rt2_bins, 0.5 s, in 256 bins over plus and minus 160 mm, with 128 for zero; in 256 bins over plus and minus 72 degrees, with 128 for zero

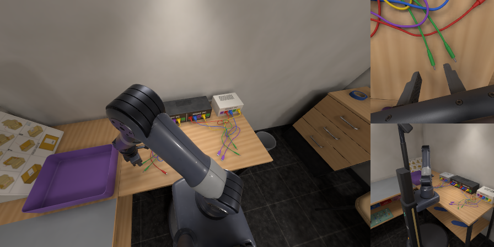R 328 352 63, 0 0 -100, -92 -39 0, 43. Base. Head -12 53. Camera 14 140 770, 59 -12 -80, -20 -98 0

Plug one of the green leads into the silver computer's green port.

0 129 125 119 128 128 129 212 128 128 128 128 128
